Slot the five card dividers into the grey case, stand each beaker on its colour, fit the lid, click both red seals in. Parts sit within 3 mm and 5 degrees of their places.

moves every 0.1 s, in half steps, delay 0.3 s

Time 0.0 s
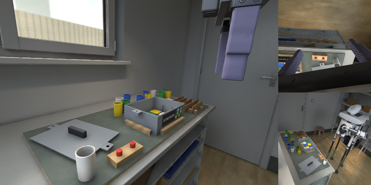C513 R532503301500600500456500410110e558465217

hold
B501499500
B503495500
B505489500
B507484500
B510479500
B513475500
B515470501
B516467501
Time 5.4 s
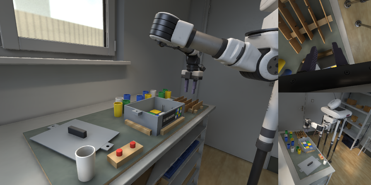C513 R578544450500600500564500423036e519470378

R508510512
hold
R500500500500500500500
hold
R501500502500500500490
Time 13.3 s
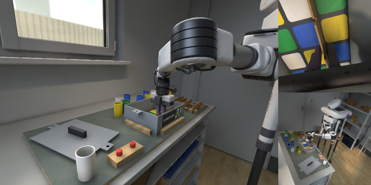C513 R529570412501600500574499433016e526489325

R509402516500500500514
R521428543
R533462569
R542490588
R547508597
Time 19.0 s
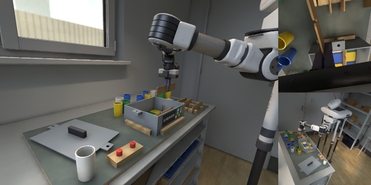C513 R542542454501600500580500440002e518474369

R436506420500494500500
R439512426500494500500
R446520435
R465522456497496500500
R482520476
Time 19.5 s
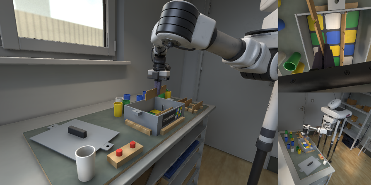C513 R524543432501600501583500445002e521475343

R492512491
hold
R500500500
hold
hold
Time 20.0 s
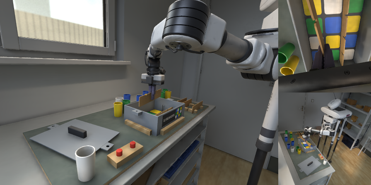C513 R517548423501600500585499447002e524478334

R500504500
R500508500
R500516500501502502500
R500524500501506502500
R500528500502512499500
R500526500500518500500
R500524500500520500500
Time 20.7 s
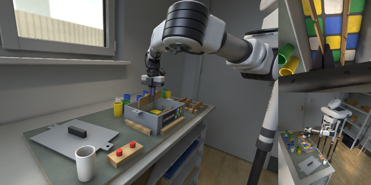C513 R517550423500600500584500446002e523479334

R500524500500518500500
R500526500500512500500e496522501
R500528500
R500530500
R500534500
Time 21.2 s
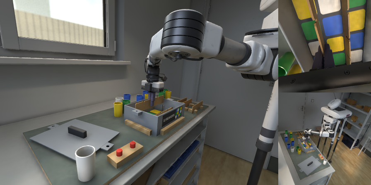C513 R517557423501600500575500434002e523483334

R500536500
R500534500
R500532500
R500528500500500500514
R500518500
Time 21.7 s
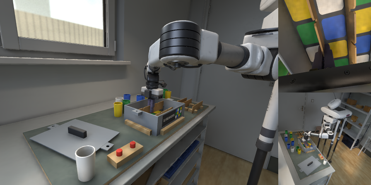C513 R517566423500600500574500433002e521488335

R500508500
hold
hold
hold
hold
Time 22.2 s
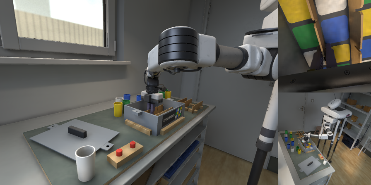C513 R517571423501600500574500433015e521491335

hold
hold
hold
hold
hold
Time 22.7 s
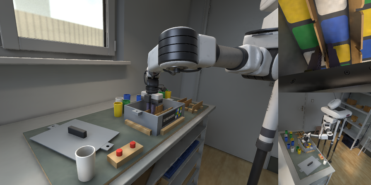C513 R517572423501600500574500433016e521491335

hold
R500486500
R500466500
R500438500
R501414502
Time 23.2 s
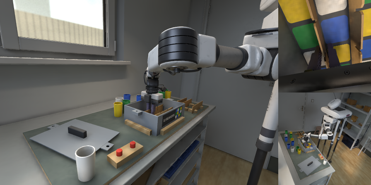C513 R517571423501600500574500433016e521491335

R508400503
R517402507500500500514
R543428519
R570460532
R589490539
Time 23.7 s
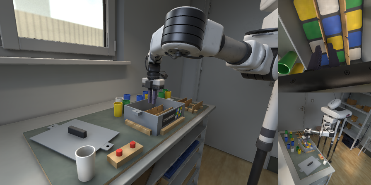C513 R518551424500600500574500433016e523481334

R599506544
R602512544
R602512544
R603512546
R603512546
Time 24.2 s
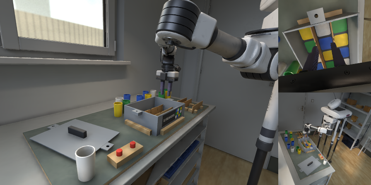C513 R540544433500600500574500433030e521474343

R600512545
R602512544
R602512544
R602512544
R596512544
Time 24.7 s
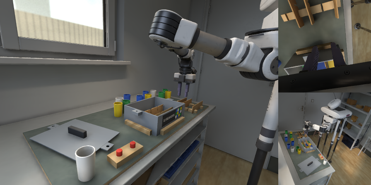C513 R567547445500600500574500433030e518472368

R587514539
R562514526
R537510515
R517506507
R505502503
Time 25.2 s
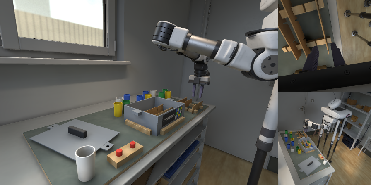C513 R593551455500600499574500433030e523472398

hold
hold
R502510506502500499496
R503526513
R506548519
R508566522
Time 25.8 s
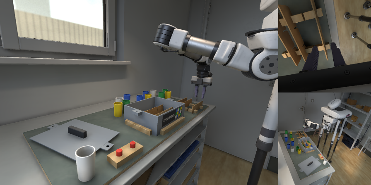C513 R596552457500600500574500433030e526472404

R506568516
R501558504
R500542500
R500530500500500500474
R500516500
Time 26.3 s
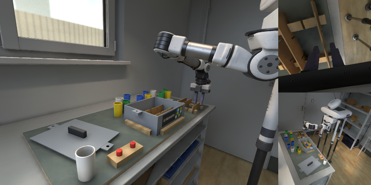C513 R598565461501600500574499433026e527480411

R500506500
hold
hold
R500488500
R498472501
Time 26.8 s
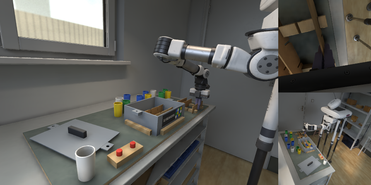C513 R598572461501600500574499433002e527484413

R495446497500498500500
R488426492500492500500e490466467
R470422484500480500500
R451430477498470501500
R444448472498466501500
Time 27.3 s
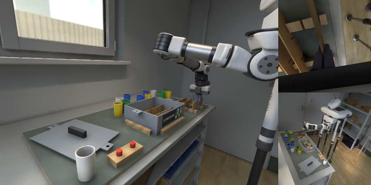C513 R597564461501600500575500434002e527480411

R443466470500464500500
R443478470500464500500
R441482472500464500500
R442486473499464498500
R444490472500464500500
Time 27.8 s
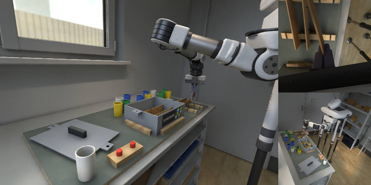C513 R584549454501600501591500458002e522471393

R443490470498464501500e489518435
R443490470498464501500e486530435
R441490472500464500500
R441490472500464500500
R444490472500464500500
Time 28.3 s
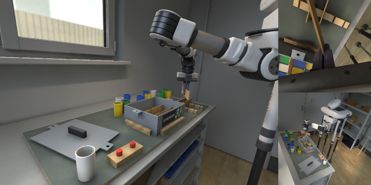C513 R568546447501600500600499491002e519470374

R444492472498464501500
R441494472498464501500
R441494472500464500500
R443498470500464500500
R444502472500464500500
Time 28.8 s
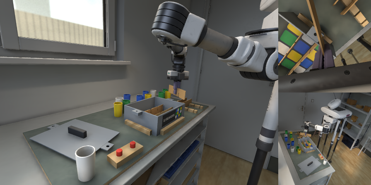C513 R552543439501600500597499525002e519471357

R448512474500466500500
R453520477500472500500
R467524484498480501500
R484524490498490501500
R495514497500496500500
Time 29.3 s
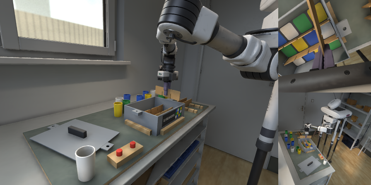C513 R537544432501600500583499555002e522470344

hold
R500500500
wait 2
R502504499
R503508497
R503516497500498500500
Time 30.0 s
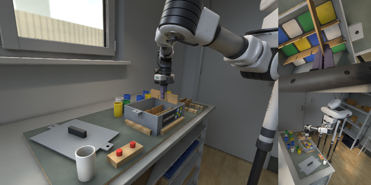C513 R534548430501600500579499561002e522472342

R502522499500496500500
R500524500500488500500
R500524500500480500500
R500524500500478500500
R500524500500482500500
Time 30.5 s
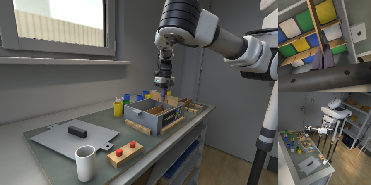C513 R534552430501600500577499563002e522473342

R498526501500490500500
R500528500
R500532500
R500534500
R500534500
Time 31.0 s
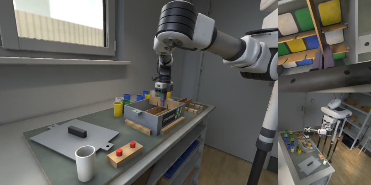C513 R534559430501600500567499574002e521476343

R500536500
R500532500
R500528500
R500524500
R500520500
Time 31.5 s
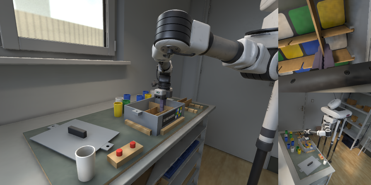C513 R534568430501600500567499574002e519480345

R500512500
R500514500
hold
hold
R500508500
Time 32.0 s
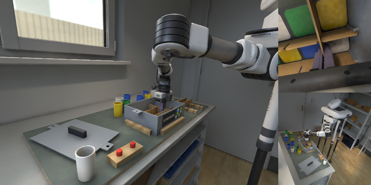C513 R534571430500600500567499574002e519482346

R500504500500500500514
R500502500
hold
hold
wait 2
R500498500
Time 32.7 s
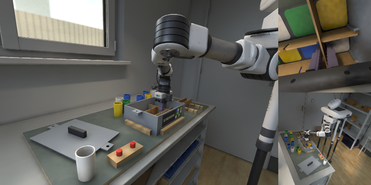C513 R534571430500600500567499574016e519482345

R500486500
R500470500
R500442500
R500418500e514462485
R504404502499502498500e515458487
R509404508499508498514e513458494
